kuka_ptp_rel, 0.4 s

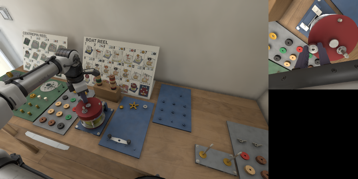R joints -98 105 93 97 -105 -86 -141, 586 397 138, 0 0 -100, -59 -80 0, 24. Torso joints 646. Base. Head 18 43. Camera 249 26 603, 70 23 -68, 31 -95 0

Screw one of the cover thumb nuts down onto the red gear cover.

PTP_REL {A1 -0.09, A2 -1.49, A3 -1.41, A4 0.03, A5 1.32, A6 -1.52, A7 17.45}
GRIP(0.4)
